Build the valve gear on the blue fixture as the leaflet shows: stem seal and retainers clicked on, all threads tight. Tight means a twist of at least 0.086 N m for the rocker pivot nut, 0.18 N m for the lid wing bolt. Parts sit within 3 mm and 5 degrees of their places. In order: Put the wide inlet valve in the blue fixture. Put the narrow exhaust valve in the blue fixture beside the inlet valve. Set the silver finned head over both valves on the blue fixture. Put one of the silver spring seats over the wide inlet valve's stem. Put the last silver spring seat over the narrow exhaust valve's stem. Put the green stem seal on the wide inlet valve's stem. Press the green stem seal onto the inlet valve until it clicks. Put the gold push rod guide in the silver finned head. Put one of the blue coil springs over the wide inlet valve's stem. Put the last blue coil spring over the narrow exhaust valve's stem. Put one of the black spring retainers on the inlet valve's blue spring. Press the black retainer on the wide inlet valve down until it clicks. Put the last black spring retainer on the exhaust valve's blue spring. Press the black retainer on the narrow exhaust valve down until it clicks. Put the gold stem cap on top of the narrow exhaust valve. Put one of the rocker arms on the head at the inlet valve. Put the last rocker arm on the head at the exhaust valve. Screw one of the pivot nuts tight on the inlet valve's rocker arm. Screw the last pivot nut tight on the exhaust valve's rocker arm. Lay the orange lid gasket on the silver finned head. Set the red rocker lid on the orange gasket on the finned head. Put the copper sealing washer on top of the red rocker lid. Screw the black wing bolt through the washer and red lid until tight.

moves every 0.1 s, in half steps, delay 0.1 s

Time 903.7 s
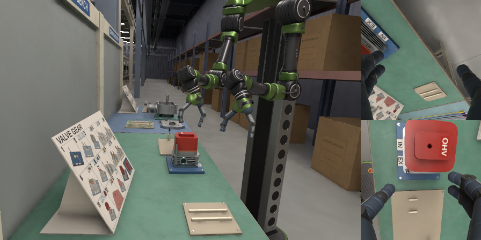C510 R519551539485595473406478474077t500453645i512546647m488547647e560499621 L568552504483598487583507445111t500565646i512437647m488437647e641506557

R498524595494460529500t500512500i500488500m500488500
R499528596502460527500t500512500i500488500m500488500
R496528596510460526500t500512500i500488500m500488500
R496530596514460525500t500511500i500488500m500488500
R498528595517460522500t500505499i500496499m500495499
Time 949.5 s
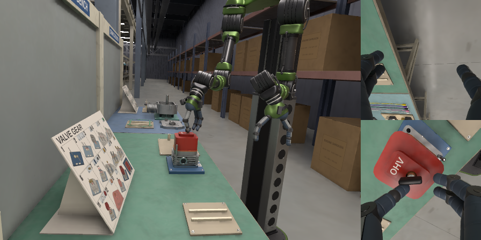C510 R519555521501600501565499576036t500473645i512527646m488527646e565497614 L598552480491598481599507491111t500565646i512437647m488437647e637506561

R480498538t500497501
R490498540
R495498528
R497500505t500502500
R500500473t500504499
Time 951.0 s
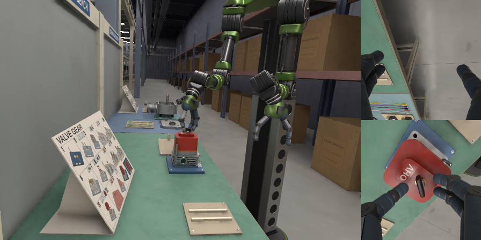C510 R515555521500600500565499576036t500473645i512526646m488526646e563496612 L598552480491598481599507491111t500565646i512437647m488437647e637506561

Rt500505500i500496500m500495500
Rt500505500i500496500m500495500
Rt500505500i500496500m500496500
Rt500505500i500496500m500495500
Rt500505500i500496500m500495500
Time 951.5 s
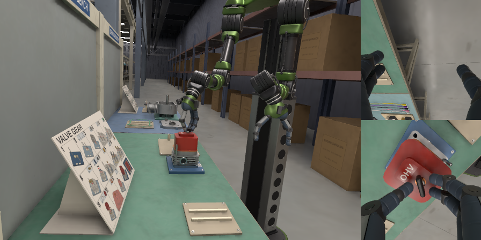C510 R515555520500600500565499576022t500481645i512520646m488519646e563496612 L598552480491598481599507491111t500565646i512437647m488437647e637506561

Rt500505500i500496500m500495500
Rt500505500i500496500m500495500
Rt500505500i500496500m500495500
Rt500505500i500496500m500495500
Rt500503500i500496500m500500499
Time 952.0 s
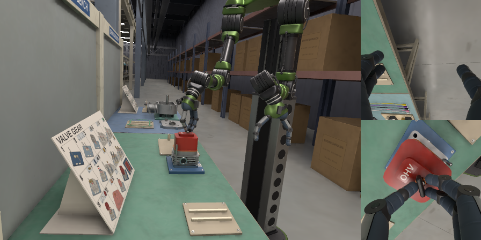C510 R515555520500600500565499576009t500488646i512514646m488513647e563496612 L598552480491598481599507491111t500565646i512437647m488437647e637506561

Rt500499500i500496501m500501500
Ri500496500
Ri500495500
Ri500495500m500499500
Rt500502499i500499499m500498499
Rt500512494i500492496m500491496
Rt500521489i500485492m500484493
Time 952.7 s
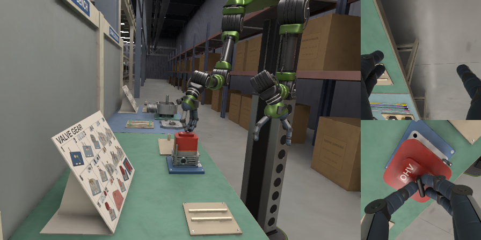C510 R515555521500600500565499576007t500487646i512509647m488513647e563496612 L598552480491598481599507491111t500565646i512437647m488437647e637506561

Rt500525486i500481490m500481491
R501496502500530500500
R503496503500574500500t500523488
R503496503498612501500
R503496503498632501500
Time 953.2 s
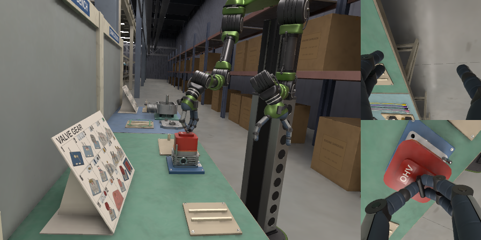C510 R515555520501600501575499567002t500490644i512508646m488511646e563495611 L598552480491598481599507491111t500565646i512437647m488437647e637506561

R501496502500638503500
R501496502500640503500
R501496502500640503500
R501496502495640504500
R500496503491638502500
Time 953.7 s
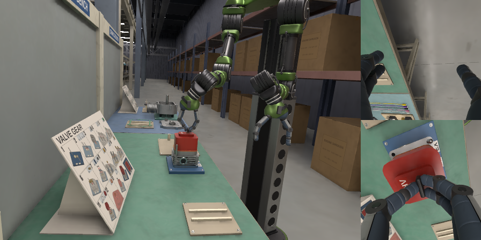C510 R515555520501600499598499478002t500490644i512507646m488511646e561487598 L598552480491598481599507491111t500565646i512437647m488437647e637506561

R500496503490638501500
R500496503489640499500
R500498503490640498500i500484492m500479490
R500498503490640495500
R500496503491638492500
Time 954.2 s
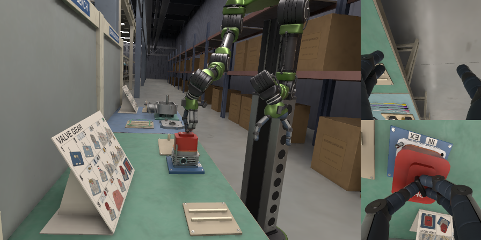C510 R515555520497600493537495407002t500490644i512506645m488513646e555474585 L598552480491598481599507491111t500565646i512437647m488437647e637506561

R500496503493610492500i500486493m500477489
R500496503498568494500
R500496503499532496500
Ri500487494m500474488
hold
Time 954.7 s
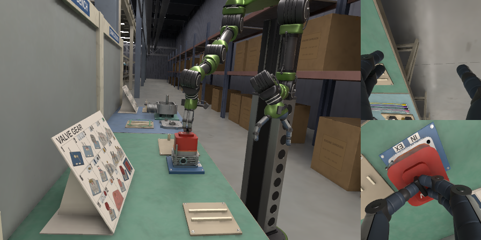C510 R515555521495600493473491404003t500490644i512505645m488515647e548465580 L598552480491598481599507491111t500565646i512437647m488437647e637506561

hold
Rt500515493i500492496m500482493
Rt500504499i500498499m500496499
Rt500499500i500501500m500501500
Rt500498500i500503500m500502500
Rt500497499i500504499m500503499
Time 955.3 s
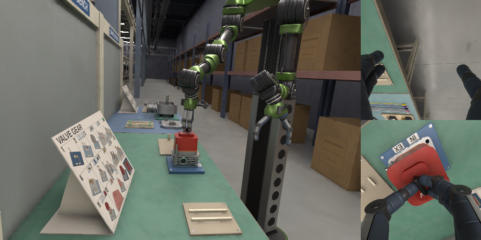C510 R515555520495600492471491405006t500488645i512506646m488517648e547465581 L598552480491598481599507491111t500565646i512437647m488437647e637506561

Rt500495499i500507500m500504499
Rt500489500i500514501m500508499
Rt500490501m500505500
Rt500494501i500509501m500502500
hold
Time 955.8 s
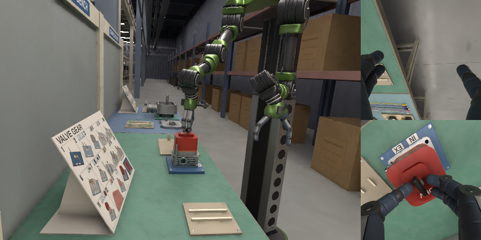C510 R515555520495600492470491405026t500477645i512518646m488524647e547465581 L598552480491598481599507491111t500565646i512437647m488437647e637506561

R501498504497500503500i500503500
R501494504490500506500
R502488506481500509500i500501500
R504484507475500511500
R504482510474500512500
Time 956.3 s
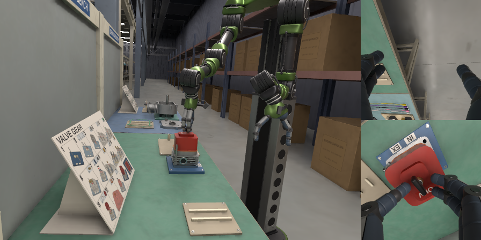C510 R515554520493599488470486406031t500476645i512523646m488523647e550472586 L598552480491598481599507491111t500565646i512437647m488437647e637506561

R504472507469500516500
R504450507459500523500
R504426507453500525500
R504408510454500524500
R502406509462500520500
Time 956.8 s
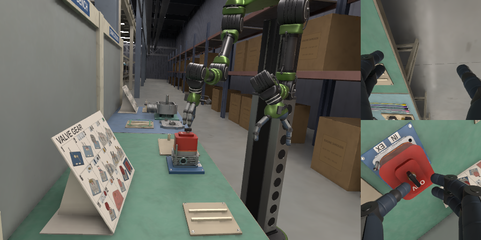C510 R515547520481591464473460412031t500476645i512523646m488523647e558490603 L598552480491598481599507491111t500565646i512437647m488437647e637506561

R502414506471500515500
R503434503479500510500
R501460502
R501482502
R500494503498500501500
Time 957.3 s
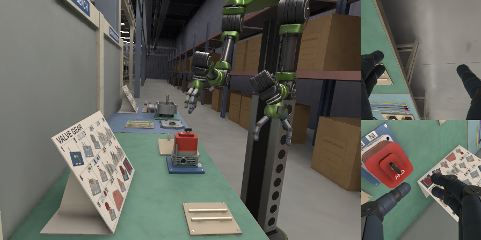C510 R515531521473580446478441422031t500476645i512523646m488523647e563496613 L598552480491598481599507491111t500565646i512437647m488437647e637506561

hold
hold
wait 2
R501498502
hold
hold
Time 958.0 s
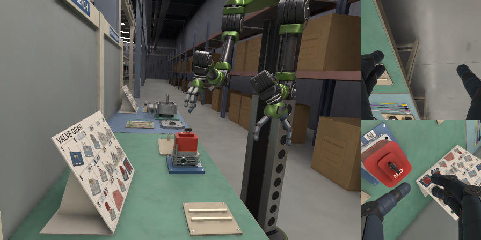C510 R515530521472579446479440423031t500476645i512523646m488523647e563497613 L598552480491598481599507491111t500565646i512437647m488437647e637506561

hold
hold
hold
hold
hold
